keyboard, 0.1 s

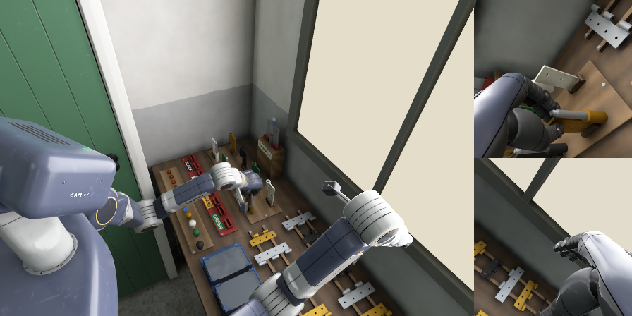R 301 579 354, 0 100 0, 83 0 55, 96, tips 15 -12 123, 21 106 124, 4 106 125, -13 107 122, -28 104 102. L 45 801 711, -11 94 33, -91 4 -42, 0, tips 15 -39 124, 23 -53 125, 6 -53 126, -10 -40 61, -21 -40 54. Base. Camera 1749, 0 66 75, 100 0 0

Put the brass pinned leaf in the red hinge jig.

L> r4 ring 0 0 -1 little 0 0 -1
